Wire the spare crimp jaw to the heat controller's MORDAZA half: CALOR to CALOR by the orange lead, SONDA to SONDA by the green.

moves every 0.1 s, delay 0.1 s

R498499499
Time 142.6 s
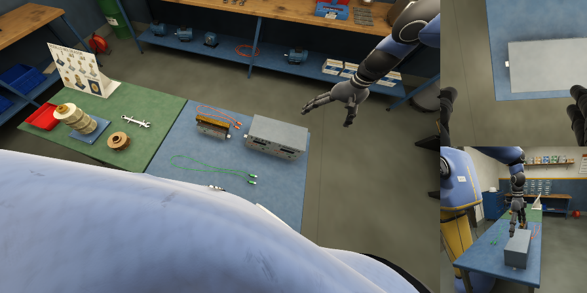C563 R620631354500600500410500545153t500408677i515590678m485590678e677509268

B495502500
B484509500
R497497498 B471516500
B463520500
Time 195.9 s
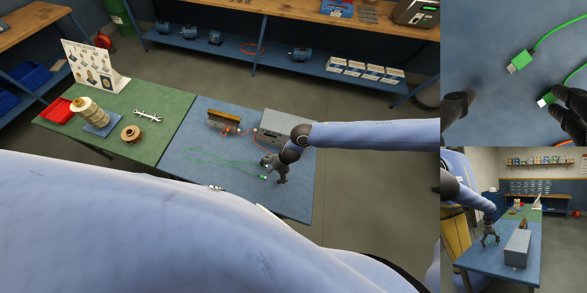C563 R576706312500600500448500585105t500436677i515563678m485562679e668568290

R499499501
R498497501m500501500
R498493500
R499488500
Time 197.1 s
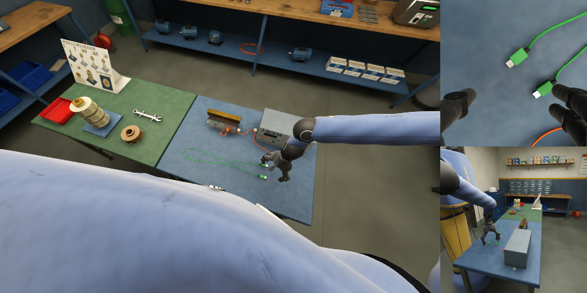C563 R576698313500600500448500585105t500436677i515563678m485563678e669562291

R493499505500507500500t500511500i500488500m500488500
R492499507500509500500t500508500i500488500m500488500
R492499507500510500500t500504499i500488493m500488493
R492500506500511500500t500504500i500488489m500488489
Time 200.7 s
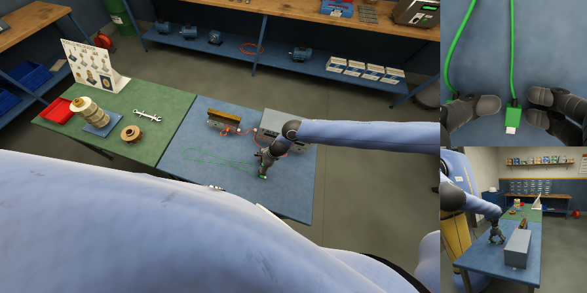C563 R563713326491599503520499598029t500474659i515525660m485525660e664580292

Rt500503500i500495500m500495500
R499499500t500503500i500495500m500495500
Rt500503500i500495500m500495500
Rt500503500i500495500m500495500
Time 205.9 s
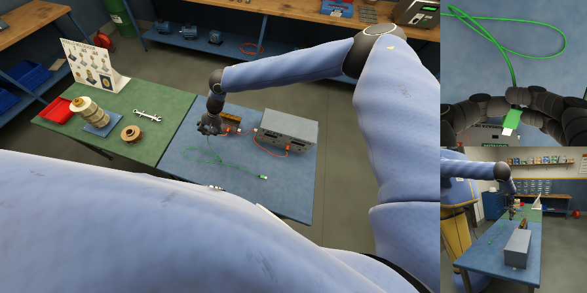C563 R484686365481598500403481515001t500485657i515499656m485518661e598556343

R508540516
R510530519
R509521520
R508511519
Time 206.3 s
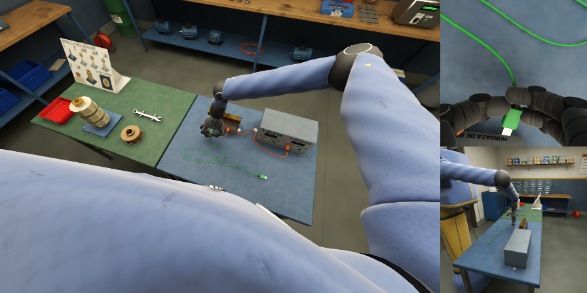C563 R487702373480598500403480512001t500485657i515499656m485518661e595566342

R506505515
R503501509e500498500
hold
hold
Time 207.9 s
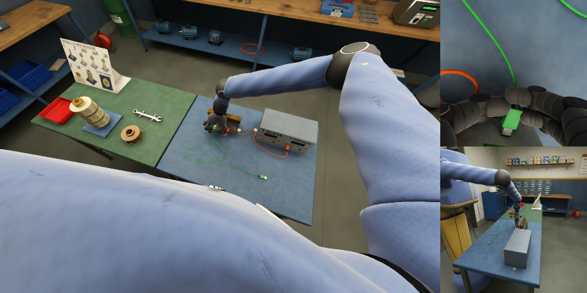C563 R491705382482598504402482506001t500485657i515499656m485518661e594566343

R500499501
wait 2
Rt500510495i500497499m500485493
Rt500513493i500494497m500482491
R500499502t500514493
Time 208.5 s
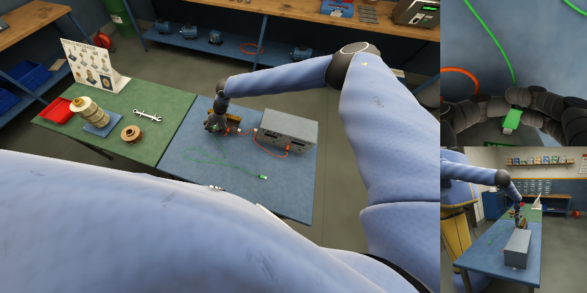C563 R491705383482598504402482506001t500485657i515499656m485519661e593566343

R501499504t500514492i500494497m500481490
R502499505m500480490
R502499506
R502499506
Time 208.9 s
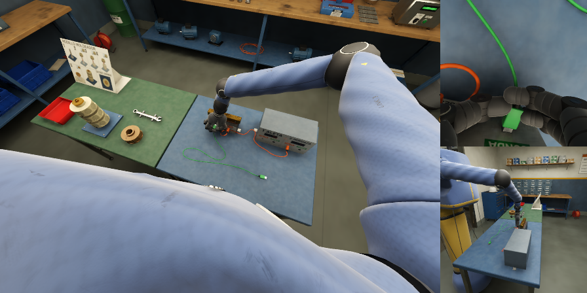C563 R492705384482598504402482506000t500486657i515497656m485519661e593566343

R502499507
R503499508
R503499509
hold
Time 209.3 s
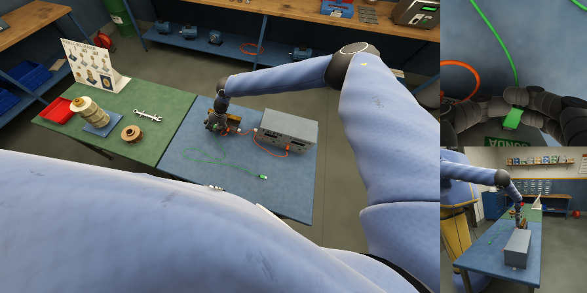C563 R492705385482598504402482505000t500486657i515497656m485519662e593566344

hold
R504499509
R504499510
R504499510t500514492m500480490
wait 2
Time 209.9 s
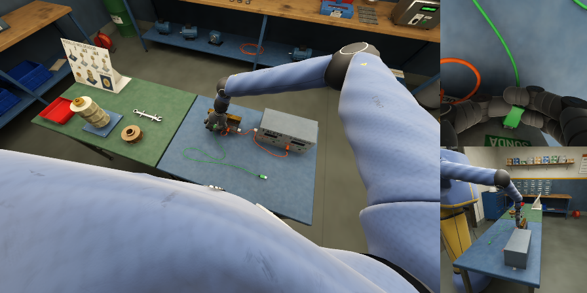C563 R492705386482598504402482505000t500487657i515497656m485519662e594566344

R504499511
R504499512
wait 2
R502499505
R500499500e498498501
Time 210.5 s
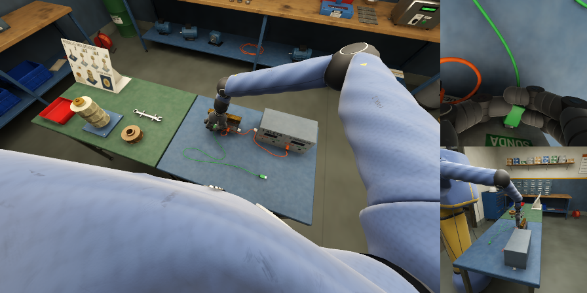C563 R492705387482598505402482505000t500487657i515497656m485520662e594566344

R499499499e498497501
R499499499
hold
hold
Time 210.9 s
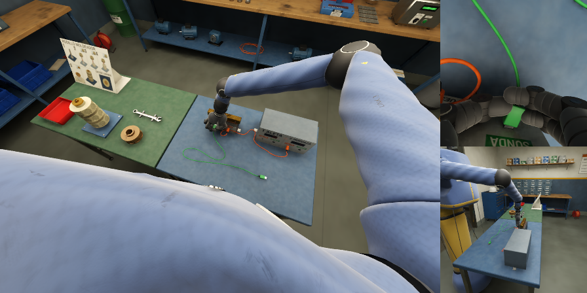C563 R492705385482598505402482506000t500487657i515497656m485520662e593565343

R499498499500500500500
hold
R499499499
hold
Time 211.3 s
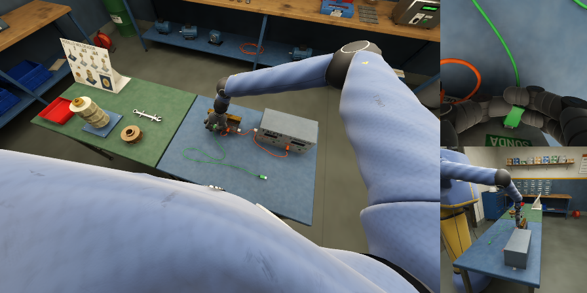C563 R492704385482598505402482506000t500487657i515497656m485519663e593565343

Rt500509495i500496498m500487494
Rt500502499i500499499m500497499
Rt500499500i500501500m500501500
Rt500498500i500503500m500502500
Rt500497500i500504500m500503500
Rt500494500i500510501m500505499
Rt500484502i500520502m500512498
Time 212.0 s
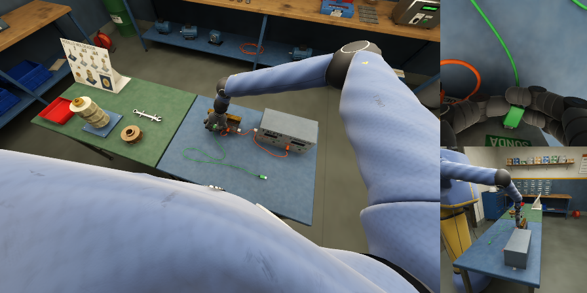C563 R492704385482598505402482506006t500484658i515500656m485523663e593565343

Rt500486502i500522503m500508498
Rt500490502i500523503m500502498
Rt500495501i500517502m500496499
Ri500506501
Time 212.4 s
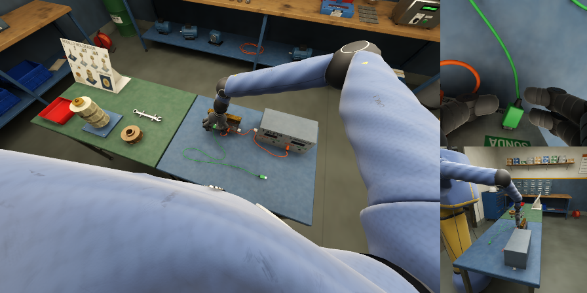C563 R492704385482598505402482506036t500469660i515525659m485530661e593565343

Rt500498500i500500501
Rt500500499
Rt500501498
Ri500499500
Rt500501499
hold
Rt500501500
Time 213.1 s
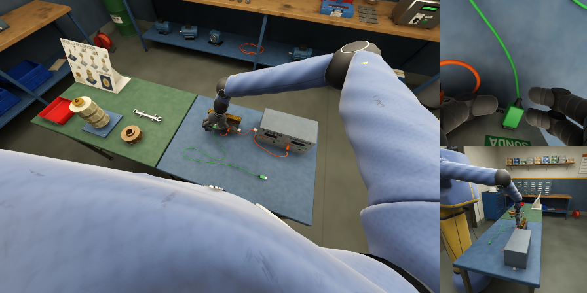C563 R492704385482598505402482506035t500470658i515527660m485527660e593565343

hold
Rt500501500
R499498499t500501500
R499496500
R500492500
R500488500
R499484500
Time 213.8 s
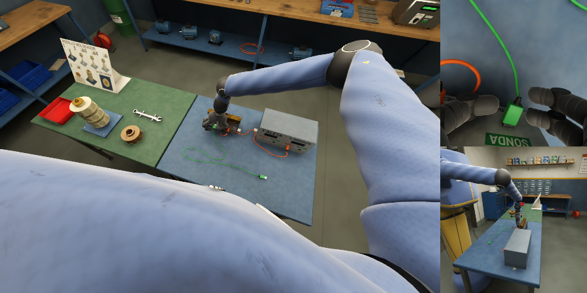C563 R492703385482598505402482506034t500471658i515527660m485527660e594565343

R499480500
R498480498499501499500t500501500
R496483493498504496500
R495489492497507494500e482491506
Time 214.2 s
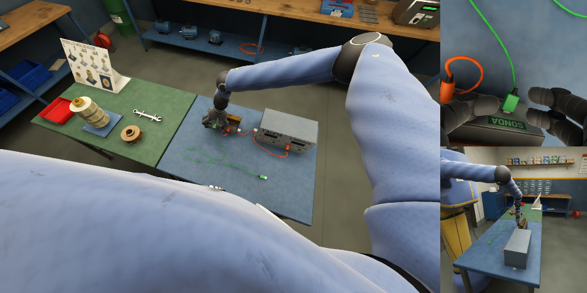C563 R492696385483598505402482507034t500471658i515527660m485527660e595560343

R495496497497510491500
R498502502496511490500
R498505504496510491500
R499505504498507493500
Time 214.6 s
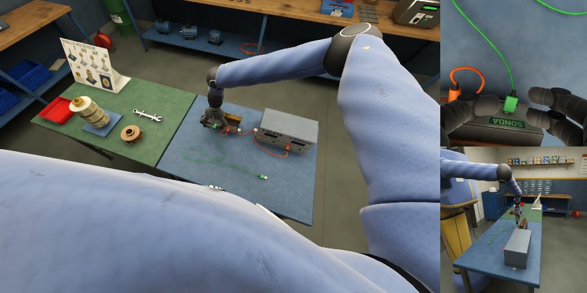C563 R491693383494600502402494520033t500471658i515527660m485527660e585557346

R499503502499504496500
hold
hold
hold
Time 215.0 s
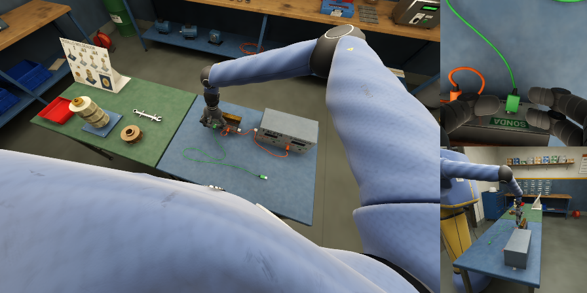C563 R491695384500600499404500527033t500471658i515527660m485527660e579558347

hold
R500499499
hold
R501499500
hold
R500499499
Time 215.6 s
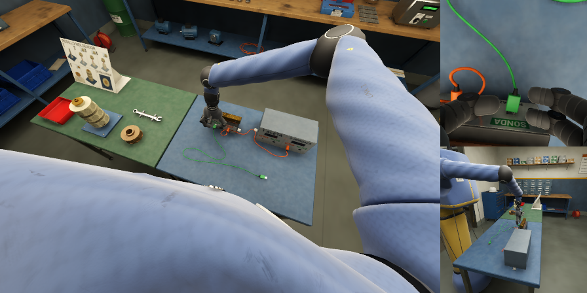C563 R491695384500600499404500527033t500471658i515527660m485527660e579558347

hold
hold
R499503499
R498508499
R497512499e499516498
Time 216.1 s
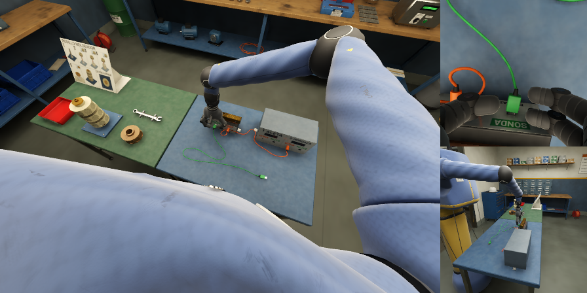C563 R491696384500600499404500527033t500471658i515527660m485527660e579559347

R497513499501499500500e503525496
R499513499e503524496
R499511499
R499508499
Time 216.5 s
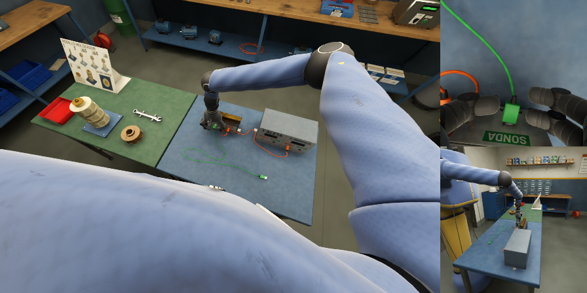C563 R491703384500600500404500526033t500471658i515527660m485527660e579568346

R499506499
hold
hold
hold
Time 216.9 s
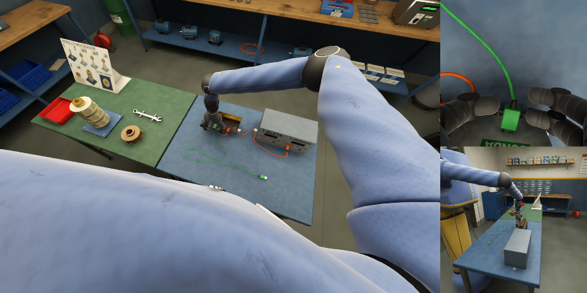C563 R490705384500600500404500526033t500471658i515527660m485527660e579570345

Rt500505500i500495500m500495500
hold
Ri500495500m500495499
Rt500503500i500495500m500495499
Ri500495500m500495500
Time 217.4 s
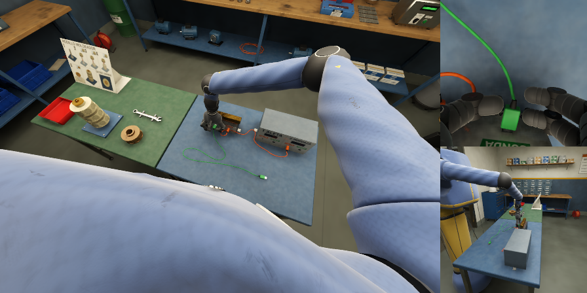C563 R490705384500600500404500526023t500476658i515522660m485522660e579570345

Rt500503500i500495500m500495500
Rt500503500i500495500m500496500
Rt500504500i500495500m500495500
Rt500499500i500495500m500501500
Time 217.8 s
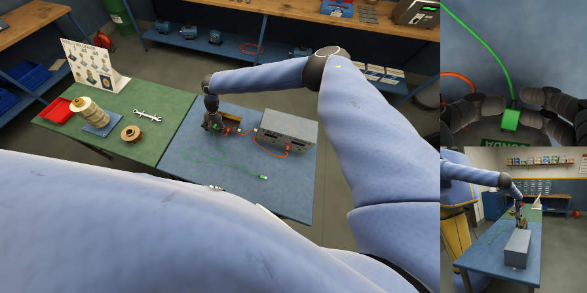C563 R490705384500600500404500526015t500479659i515516660m485517660e579570345

Ri500495500m500501500
Ri500495500
Ri500495500
Rt500503499i500500499m500498499
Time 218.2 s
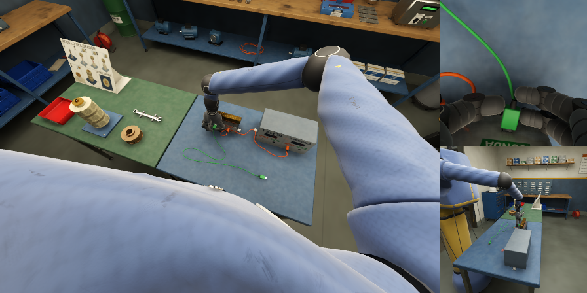C563 R490705384500600500404500526014t500478659i515510660m485518660e579570345

Rt500506498i500499498m500496498
Rt500508497i500497498m500494498
Rt500508497i500496498m500493497
hold
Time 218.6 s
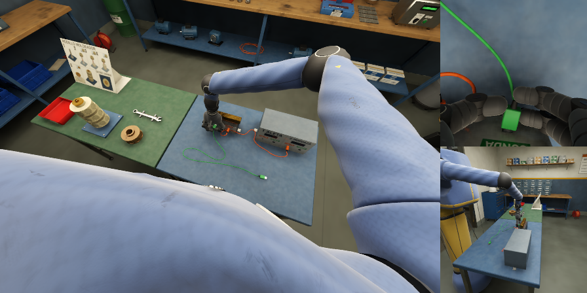C563 R490705384500600500404500526009t500481658i515508659m485517660e579570345

Rt500507497i500496498m500493497
hold
Rt500507497
hold
Rt500510495i500494497m500490496
Rt500515491i500489494m500486493
R500499500t500516491m500485493
R500499502i500489494
R501499504t500516491m500485493
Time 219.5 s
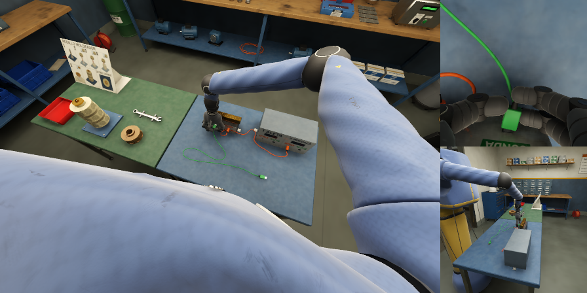C563 R490705384500600500404500526007t500482658i515506658m485517660e579570346

R502499505
R502499507m500484493
R503499508
R503499509
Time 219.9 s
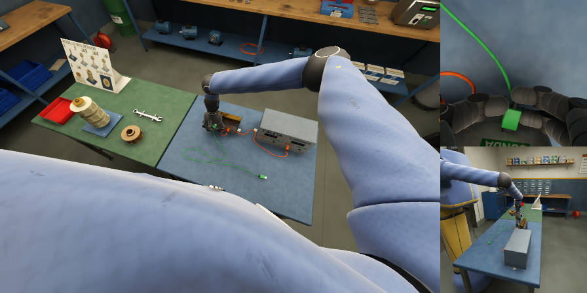C563 R491705385500600500403500526006t500483658i515506659m485516660e579570346

hold
hold
R503499509
R503499510
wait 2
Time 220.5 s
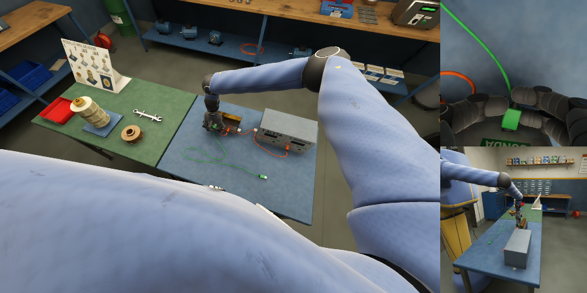C563 R491705386500600501403500526006t500483658i515506659m485516660e579570347

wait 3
R501499505
R500499500
R499499499
hold
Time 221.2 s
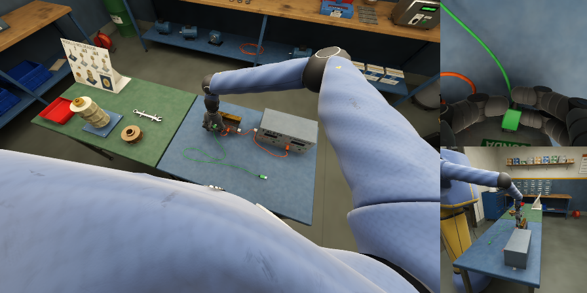C563 R491705385500600501403500526006t500483658i515506659m485516660e579570346

hold
R499498499500500500500
hold
R499499499
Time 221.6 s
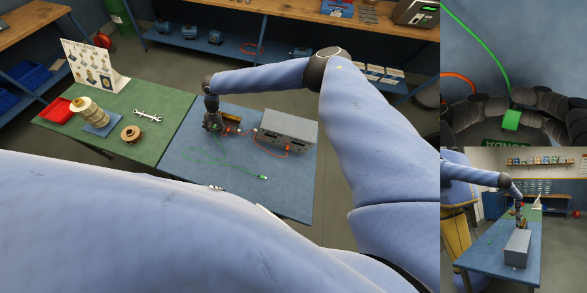C563 R491705384500600501403499526006t500483658i515506659m485516660e580570345

hold
Rt500515491i500491494m500485492
Rt500507496i500500498m500493496
Rt500496500i500513501m500504499
Rt500489502i500515501m500510500
